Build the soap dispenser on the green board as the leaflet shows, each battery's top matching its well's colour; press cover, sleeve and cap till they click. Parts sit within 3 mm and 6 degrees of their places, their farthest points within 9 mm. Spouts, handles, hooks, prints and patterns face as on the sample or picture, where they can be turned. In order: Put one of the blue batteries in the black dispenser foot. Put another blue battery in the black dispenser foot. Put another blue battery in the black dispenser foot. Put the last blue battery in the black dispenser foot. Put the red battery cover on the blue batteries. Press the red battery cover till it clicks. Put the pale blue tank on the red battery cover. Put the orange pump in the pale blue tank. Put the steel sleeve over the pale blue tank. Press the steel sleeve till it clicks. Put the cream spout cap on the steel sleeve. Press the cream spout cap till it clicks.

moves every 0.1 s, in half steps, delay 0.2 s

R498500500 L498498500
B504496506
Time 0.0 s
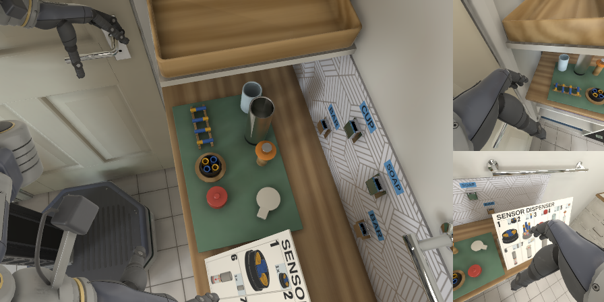C568 R485615250518591536584505446096t515488623i521606624m504606625r487607622l472604602e418615293 L439637358533590471435499424096t515512623i521394624m504394625r487393622l472396602e346640333

B512487521
R501500496 L501500496 B523476539
B531468550
B532467552
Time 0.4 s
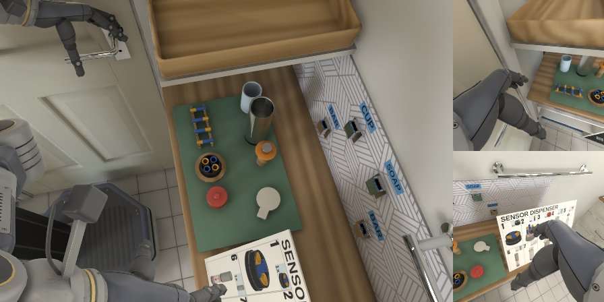C568 R489614254517591537586504449096t515488623i521606624m504606625r487607622l472604602e420615293 L438637360534590472438499422096t515512623i521394624m504394625r487393622l472396602e348640331

B527472544
B517483528
hold
hold
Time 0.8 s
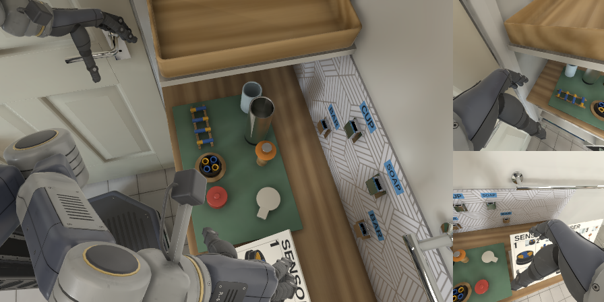C568 R512616260510591539592506462096t515488623i521606624m504606625r487607622l472604602e434614291 L446637357537590478450499414096t515512623i521394624m504394625r487393622l472396602e357640318

hold
hold
hold
hold
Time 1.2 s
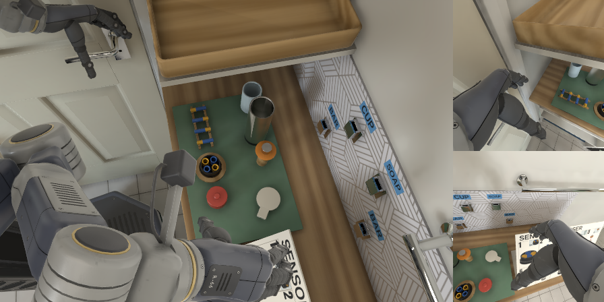C568 R508614263511591539593504463096t515488623i521606624m504606625r487607622l472604602e435615291 L442637360538590477450499413096t515512623i521394624m504394625r487393622l472396602e357640316

hold
hold
hold
hold
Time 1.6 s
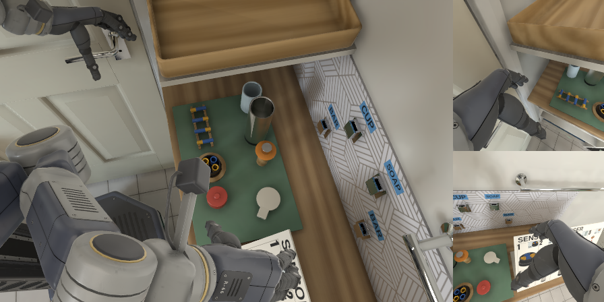C568 R511616261510591539593506463096t515488623i521606624m504606625r487607622l472604602e436614291 L445637359537590478450499413096t515512623i521394624m504394625r487393622l472396602e358640317

hold
Ri498500500m500487500r500495501
Ri496500500m500461491r500472499l501485506
Ri495500500m501444468r501440477l505454502
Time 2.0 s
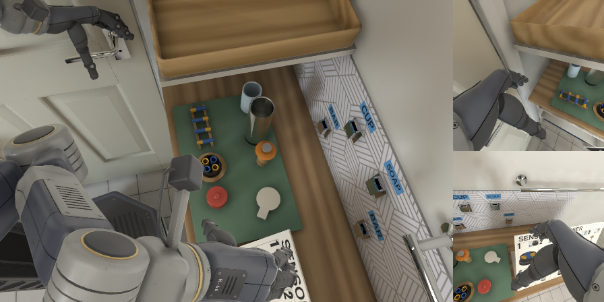C568 R510615262511591539593505463096t515488623i521606624m504606625r487607622l472604602e436614291 L444637359538590478450499413096t515512623i521394624m504394625r487393622l472396602e358640317

Rm502454454r502442452l507437477
Ri498500500m502478461r505468448l506454454
Rl504483460
Rm500499493r500500489l501499481
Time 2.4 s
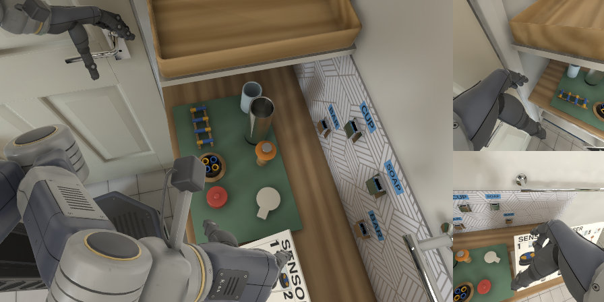C568 R510615262511591539593505463074t515488623i516604624m505549595r488547599l474556603e436615291 L444637359538590478450499413096t515512623i521394624m504394625r487393622l472396602e358640317

Rm500500498l500501494
R497502501498498499500t500506501i500494501r500500499l501500496
R495508509497494497500t500512501i500489501
R489516524493484491500t500513501i500488501
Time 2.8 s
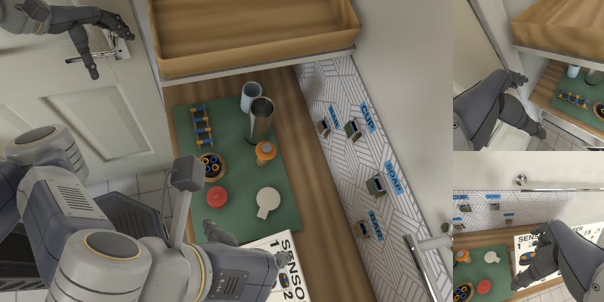C568 R510615262511592539593505463071t515488623i515605624m506544575r490540567l478539562e436615291 L444637359538590478450499413096t515512623i521394624m504394625r487393622l472396602e358640317

R480532546485470484500t500513500i500486500
R473546565478460479500t500512500i500486500
R469554576475454476500t500513500i500487500
R469558580475450476500t500513500i500487500e409572391
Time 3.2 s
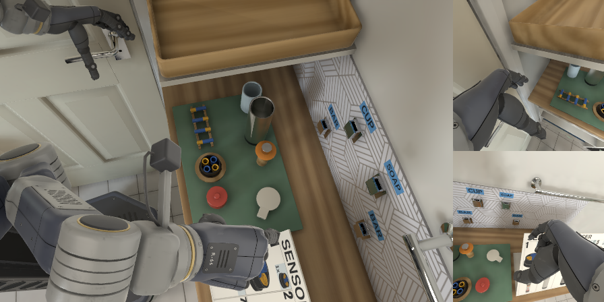C568 R508621269513594532598494479047t515504624i515588625m506544575r490540566l479539560e426622287 L444637359538590478450499413096t515512623i521394624m504394625r487393622l472396602e358640317

R471562583475450476500t500511500i500488500e431560378
R470564585475452476500t500509500i500488500e459552367
R470564585475452476500t500509500i500489500e494544357
R470564585478452474500t500509500i500496500e540536348
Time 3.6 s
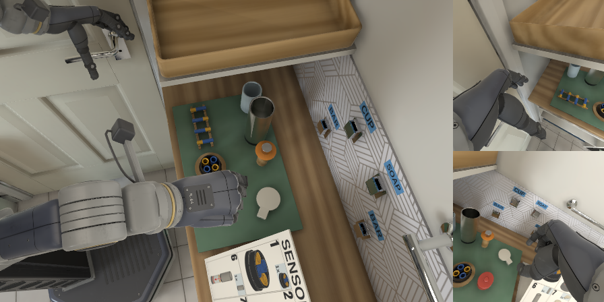C568 R502633285520596521596477514026t515518624i516573625m506544575r490540566l479539560e407637264 L444637359538590478450499413096t515512623i521394624m504394625r487393622l472396602e358640317

R469566587478452474500t500509500i500496500e562522372
R468568584475452476500t500510498i501488497m500500499r500500499l500501499e547506428
R465568585474454477500t500501500i500499500m500500499r500500499l500501500e520500476
R465568585477454476500t501509497i501491497l500500499e505500504
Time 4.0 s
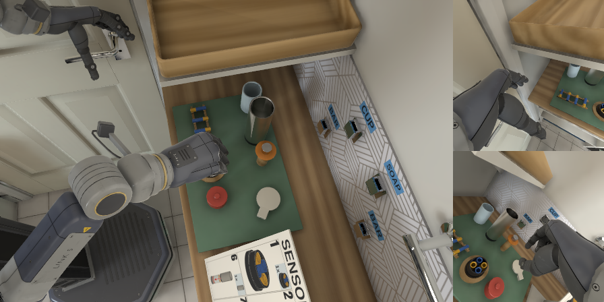C568 R496649306534593511575466556009t515530624i516564625m506544574r490540566l479539560e412645234 L444637359538590478450499413096t515512623i521394624m504394625r487393622l472396602e358640317

R465568585476452474500t503523491i504480491m500500497r500500497l500500498e495500519
R465568585476450474500t500501500i500501500m500500501r500500501l500499500e490500532
R469566580476450474500t499491503i498511504l500500501
R471564577476450474500m500500502
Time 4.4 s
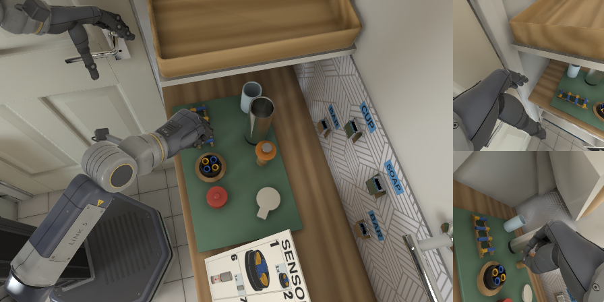C568 R489664325547588508543468584000t516541621i517551622m506544572r490540564l479539558e414645233 L444637359538590478450499413096t515512623i521394624m504394625r487393622l472396602e358640317

R473558571476450474500
R477552562476452474500
R481542550479456477500
R487530536484464481500
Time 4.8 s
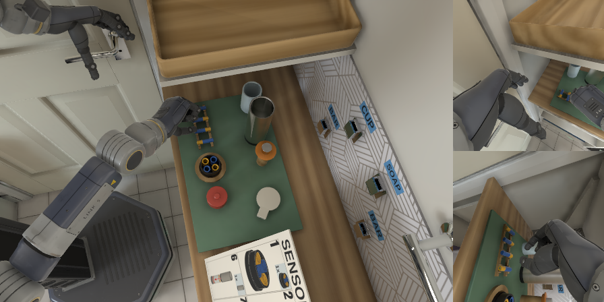C568 R483679341560579512503482598006t515532624i515562626m506544575r490540566l478539560e412644242 L444637359538590478450499413096t515512623i521394624m504394625r487393622l472396602e358640317

R493516519490478488500
R495506507494490493500
R497500501498496499500
R498498499
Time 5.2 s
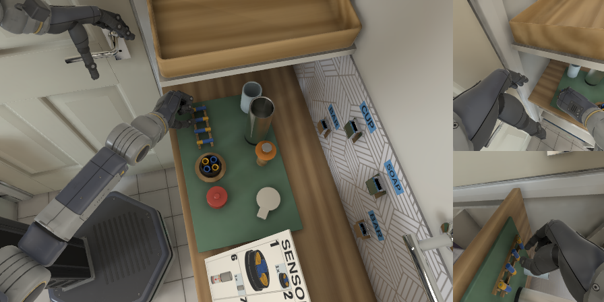C568 R481685348566573518480494598007t515531624i515562626m506544575r490540566l478539560e414644248 L444637359538590478450499413096t515512623i521394624m504394625r487393622l472396602e358640317

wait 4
R499498497
hold
R497498497
hold
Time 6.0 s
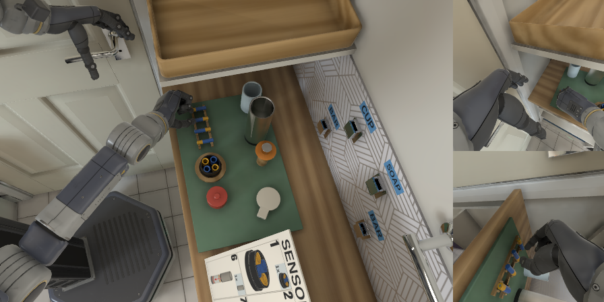C568 R481685348566573518479495598007t515531624i515562626m506544575r490540566l478539560e414643249 L444637359538590478450499413096t515512623i521394624m504394625r487393622l472396602e358640317

hold
R503504499
R504510500
R509518499
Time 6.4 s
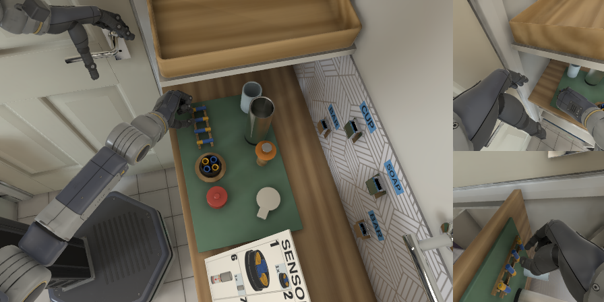C568 R481684348566573518479495598007t515531624i515562626m506544575r490540566l478539560e414644249 L444637359538590478450499413096t515512623i521394624m504394625r487393622l472396602e358640317

R513524501
R511522500500502500500
R509516499
R504510500
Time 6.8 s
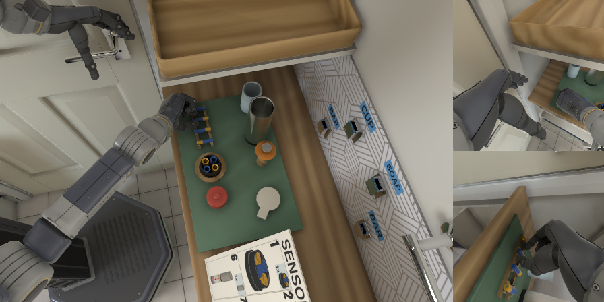C568 R483689349566573518479495598007t515531624i515562626m506544575r490540566l478539560e415643250 L444637359538590478450499413096t515512623i521394624m504394625r487393622l472396602e358640317

R502506501
hold
hold
hold
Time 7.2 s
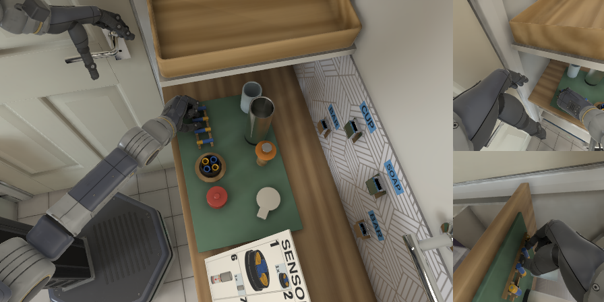C568 R485691349566573517480495598007t515531624i515562626m506544575r490540566l478539560e416643252 L444637359538590478450499413096t515512623i521394624m504394625r487393622l472396602e358640317

Rt500505500i501494500
hold
Rt500505500i501494500
Rt500501500i500496500
Rt501504499i501495498m500500498r500500499l500500499
Rm500500497r500500497l501500497
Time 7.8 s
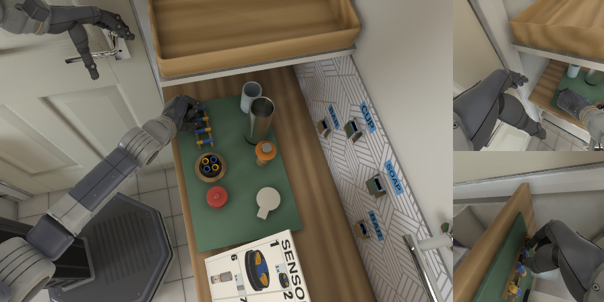C568 R485692349566573517480495598001t515535625i516558626m506544574r490540566l478539560e416643252 L444637359538590478450499413096t515512623i521394624m504394625r487393622l472396602e358640317

R499496497t501507498i501494498m500500497
R499492497m500500497r500500497l501500497
R500484496503502503500m500500497r500501498l500501498
R501472492509510510500i501493498r500501498
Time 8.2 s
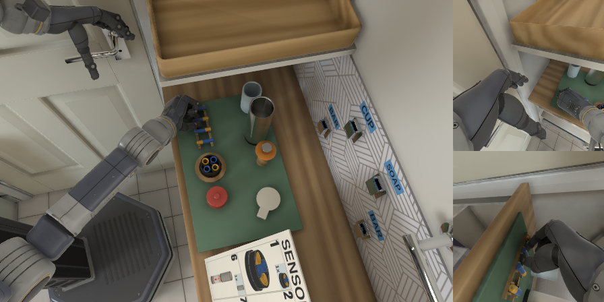C568 R485691349566573517480495598000t515535625i516557626m506544572r490540564l479539558e416643252 L444637359538590478450499413096t515512623i521394624m504394625r487393622l472396602e358640317

R506464485515520523500
R512464475522530538500
R515468465529538547500
R517470461531542548500
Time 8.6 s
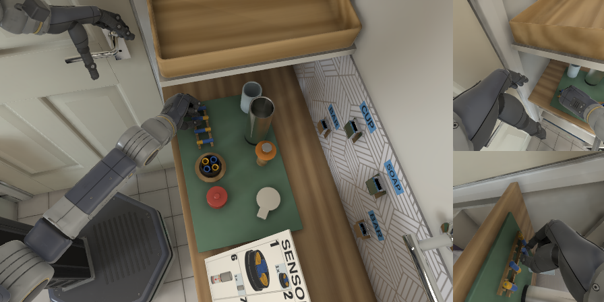C568 R485686347560578517488487598000t515535624i516556626m506544569r490541561l479540555e415643250 L444637359538590478450499413096t515512623i521394624m504394625r487393622l472396602e358640317

R518472458531542548500e490502486
R519476456530540550500
R520478454530540550500
R521482450530540550500
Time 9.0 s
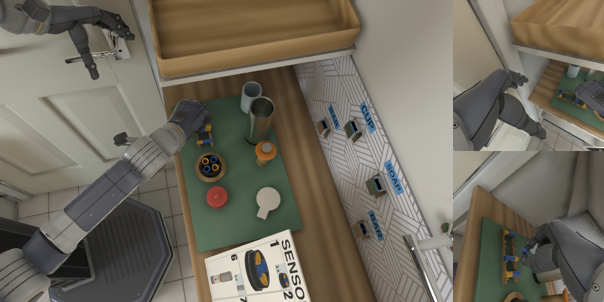C568 R488680340535591522526468591000t515535624i516556626m506544569r490541561l479540555e414644247 L444637359538590478450499413096t515512623i521394624m504394625r487393622l472396602e358640317

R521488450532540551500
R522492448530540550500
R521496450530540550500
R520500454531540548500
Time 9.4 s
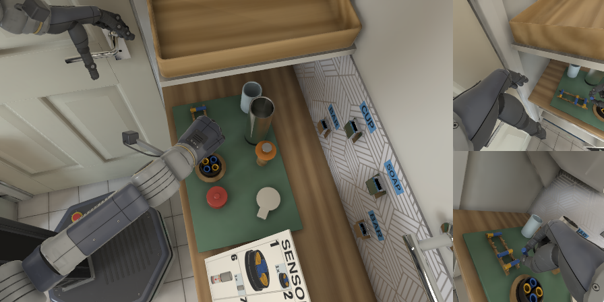C568 R492676330507592538564466569000t515535624i516556626m506544569r490541561l479540555e414645242 L444637359538590478450499413096t515512623i521394624m504394625r487393622l472396602e358640317

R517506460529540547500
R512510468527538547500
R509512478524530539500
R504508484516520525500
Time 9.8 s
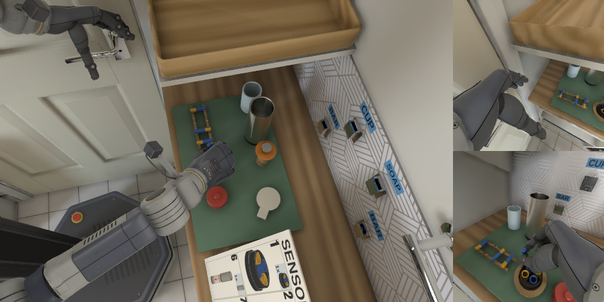C568 R496676321490580559591484538000t515535624i516556626m506544569r490541561l479540555e414645235 L444637359538590478450499413096t515512623i521394624m504394625r487393622l472396602e358640317

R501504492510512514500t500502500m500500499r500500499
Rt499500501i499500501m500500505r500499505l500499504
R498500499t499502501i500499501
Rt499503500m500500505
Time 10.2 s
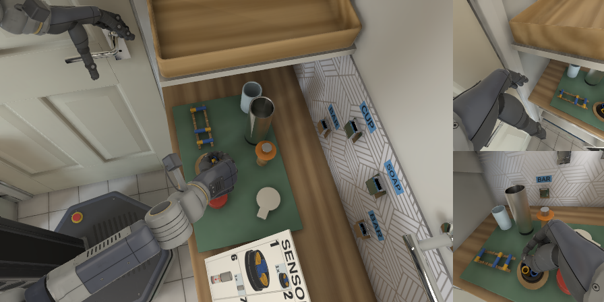C568 R497678318485569571598500522000t516539623i517552625m506544569r490541561l479540555e414645232 L444637359538590478450499413096t515512623i521394624m504394625r487393622l472396602e358640317

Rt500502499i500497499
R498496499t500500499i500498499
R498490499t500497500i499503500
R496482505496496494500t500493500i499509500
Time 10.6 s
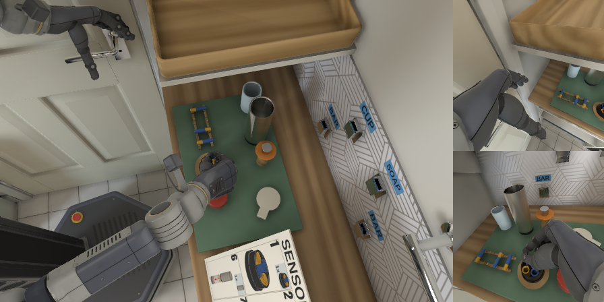C568 R497678318484568571598501521000t515540624i516552626m506544574r490540566l478539559e414645232 L444637359538590478450499413096t515512623i521394624m504394625r487393622l472396602e358640317

R491476514490488486500t500493500i499510500
R486478527485478473500
R478486541477468459500
R475494550471462453500
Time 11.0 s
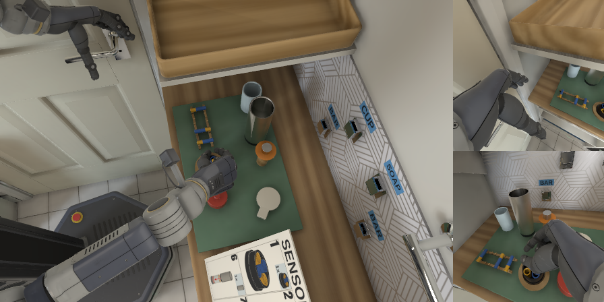C568 R496675319485571568597496525002t515534624i516559625m506544574r490540566l479539559e414645233 L444637359538590478450499413096t515512623i521394624m504394625r487393622l472396602e358640317

R471500553470460450500e494496538
R471506553472460451500e493496536
R469510554470460450500
R469510554470460450500
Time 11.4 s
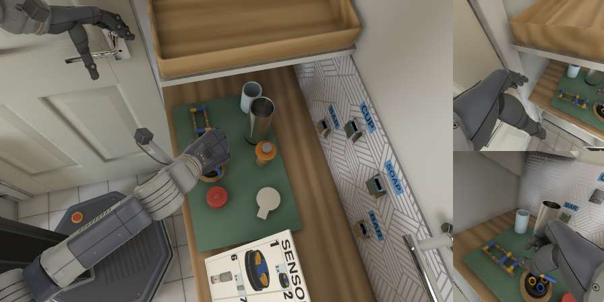C568 R493674327494585552584476549006t515532624i516562625m506544574r490540566l479539559e413645240 L444637359538590478450499413096t515512623i521394624m504394625r487393622l472396602e358640317

R469514554470460450500
R471518553470460450500
R470520551472460451500
R471522547472460451500
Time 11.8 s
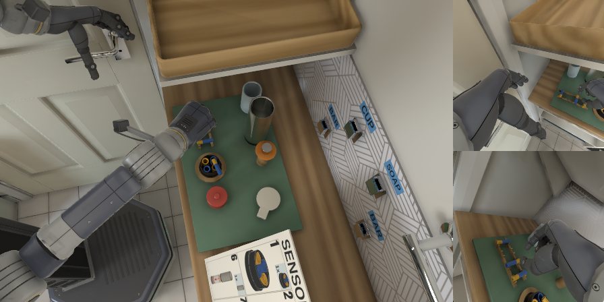C568 R486677341519594530548465581006t515532624i516562625m506544574r490540566l479539559e413644247 L444637359538590478450499413096t515512623i521394624m504394625r487393622l472396602e358640317

R475524542470460450500
R480522535471462453500
R483522528472464455500
R488516519478470462500
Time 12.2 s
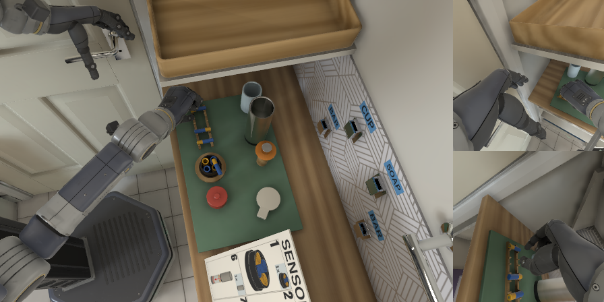C568 R482682351546587519508475597006t515532624i516562625m506544574r490540566l479539559e414642253 L444637359538590478450499413096t515512623i521394624m504394625r487393622l472396602e358640317

R492510510486478475500
R495504502494488487500
R498500499498496495500
hold
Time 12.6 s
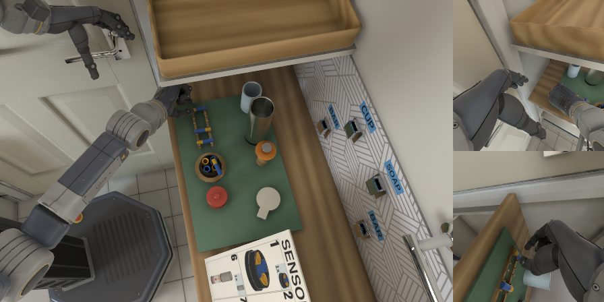C568 R480685356565574518481494598006t515532624i516562625m506544574r490540566l479539559e415642255 L444637359538590478450499413096t515512623i521394624m504394625r487393622l472396602e358640317

hold
hold
R501494492503506508500
R506488483508514518500
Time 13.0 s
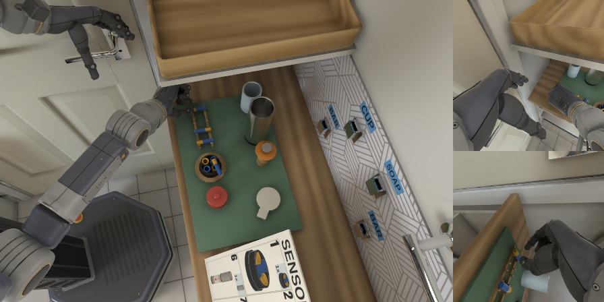C568 R480685356566573518479495598006t515532624i516562625m506544574r490540566l479539559e415642255 L444637359538590478450499413096t515512623i521394624m504394625r487393622l472396602e358640317

R515480467514524531500e491502495
R521474455518534543500e493502491
R528474444521540551500e498502489
R534476438522542553500
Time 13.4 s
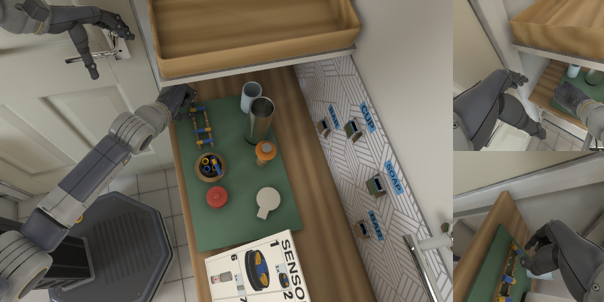C568 R482683351555582516494485599006t515532624i516562625m506544574r490540566l479539559e414642254 L444637359538590477450499413096t515512623i521394624m504394625r487393622l472396602e358640317

R536480432522542553500
R540482428522542553500
R541486426521542553500
R540490423521542553500
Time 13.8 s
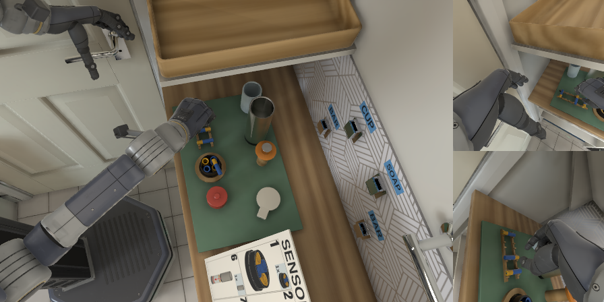C568 R488678338523596519534474591006t515532624i516562625m506544574r490540566l479539559e414643251 L444637359538590478450499413096t515512623i521394624m504394625r487393622l472396602e358640317

R538494422521542553500
R535498425521542553500e506498513
R533502431521544553500
R530508439521542553500
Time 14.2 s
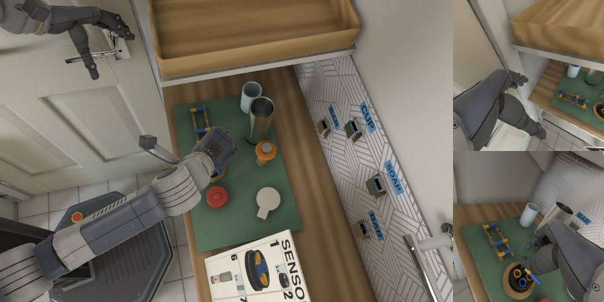C568 R496677321491594532569483570006t515532624i516562625m506544574r490540566l479539559e416643250 L444637359538590478450499413096t515512623i521394624m504394625r487393622l472396602e358640317

R524514447519540550500
R517516460519536546500
R512514475514526531500
R505508487506516517500
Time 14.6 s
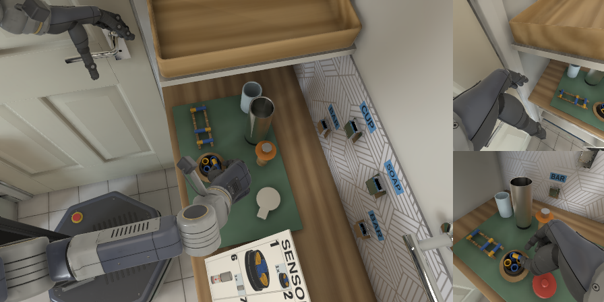C568 R502678310470579553590506543006t515532624i516562625m506544574r490540566l479539559e418642254 L444637359538590478450499413096t515512623i521394624m504394625r487393622l472396602e358640317

R500504494503506510500
R499500497501502503500
hold
hold
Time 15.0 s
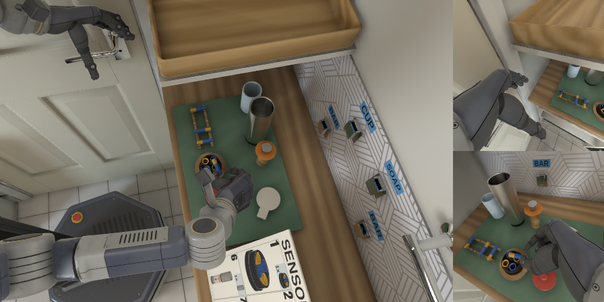C568 R503680307465572560593516534006t515532624i516562625m506544574r490540566l479539559e420642256 L444637359538590478450499413096t515512623i521394624m504394625r487393622l472396602e358640317

R497504501498496499500
R494510504500494500500
R492516510500492500500
R491520512501490498500
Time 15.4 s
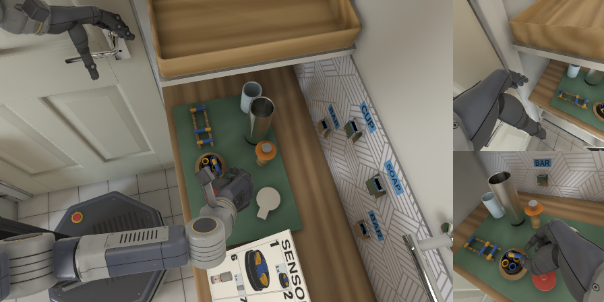C568 R502680308465572559592516535006t515532624i516562625m506544574r490540566l479539559e420642256 L444637359538590478450499413096t515512623i521394624m504394625r487393622l472396602e358640317

R492518510
R493514506500496500500
R494510504
R497506501
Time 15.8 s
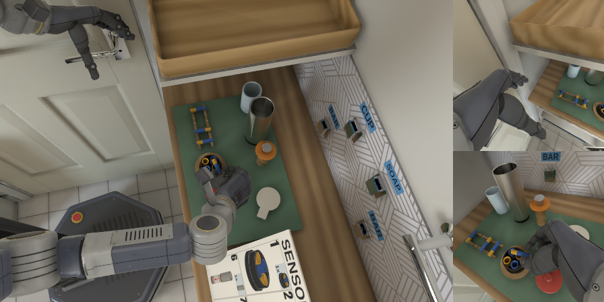C568 R501685310462572558590515540006t515532624i516562625m506544574r490540566l479539559e421641256 L444637359538590478450499413096t515512623i521394624m504394625r487393622l472396602e358640317

hold
hold
hold
hold
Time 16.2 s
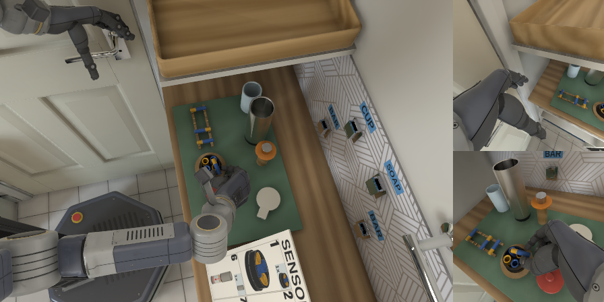C568 R501686310461572558590516541007t515531624i516562625m506544574r490540566l479539559e421641257 L444637359538590478450499413096t515512623i521394624m504394625r487393622l472396602e358640317

hold
Rt500505500i500495500
hold
Ri501495500
Rt500506500i501494500
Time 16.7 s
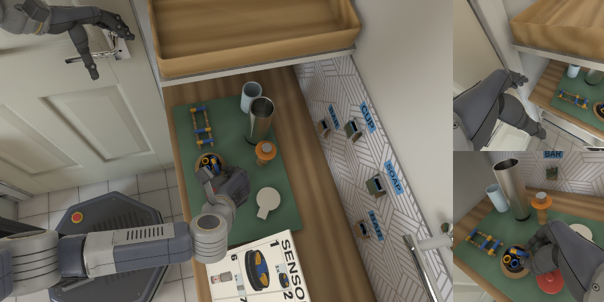C568 R501686310461572557590516541005t515532625i516560626m506544574r490540566l479539559e421641257 L444637359538590478450499413096t515512623i521394624m504394625r487393622l472396602e358640317

Rt500506500
Rt500503499i500498499
Rt500507498i500496498m500500498r500500498l500500499
Rm500500497r500500497l500500498
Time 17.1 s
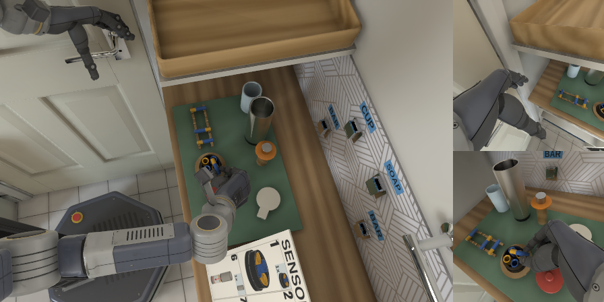C568 R501685310461572558590516541001t515533626i516555626m506544574r490540566l479539559e421641257 L444637359538590478450499413096t515512623i521394624m504394625r487393622l472396602e358640317

R497498501t501509498i501495499m500500497l501500497
R497494501m500500497r500500497
R497486503498496493500t501508498m500500497r500501498l500501498
R493472506496488483500i501494498e492500499
